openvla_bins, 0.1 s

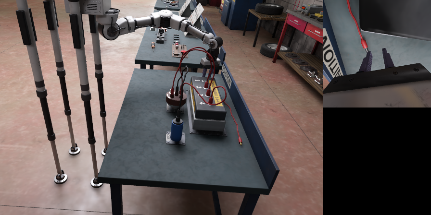R 283 -198 1530, -12 77 62, -93 13 -33, 30. Base. Camera 1502, 6 -85 -53

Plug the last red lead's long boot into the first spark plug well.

137 131 130 131 129 129 69 128 128 128
